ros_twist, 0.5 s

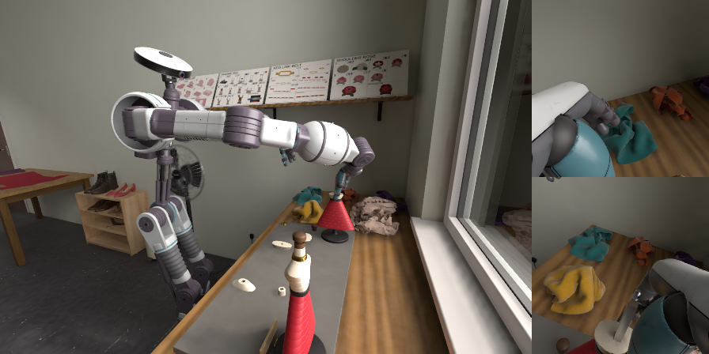R 798 -56 1028, -29 7 -95, 26 97 -1, 22, tips 23 27 153, 23 84 154, 9 55 82. L 572 244 1123, 38 -9 -92, -24 -97 0, 119, tips 22 13 152, 30 -129 153, 6 -127 155. Base. Camera 639 -1113 1378, -14 96 -25, 99 14 -4

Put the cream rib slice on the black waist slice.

right_twist: {linear: {x: 0.000, y: 0.000, z: 0.002}, angular: {x: 0.00, y: 0.00, z: 0.00}}
right_gripper: {position: 0.023}
right_thumb: {thumb_x: -0.001, thumb_y: -0.012, thumb_z: 0.002}
right_index: {index_x: -0.002, index_y: 0.012, index_z: 0.002}
right_middle: {middle_x: 0.000, middle_y: 0.000, middle_z: 0.000}
left_twist: {linear: {x: 0.012, y: -0.022, z: -0.013}, angular: {x: 0.00, y: 0.01, z: -0.13}}
left_gripper: {position: 0.098}
left_thumb: {thumb_x: 0.000, thumb_y: -0.028, thumb_z: 0.002}
left_index: {index_x: -0.001, index_y: 0.030, index_z: 0.003}
left_middle: {middle_x: 0.000, middle_y: 0.023, middle_z: 0.000}
cmd_vel: {linear: {x: 0.000, y: 0.000}, angular: {z: 0.000}}
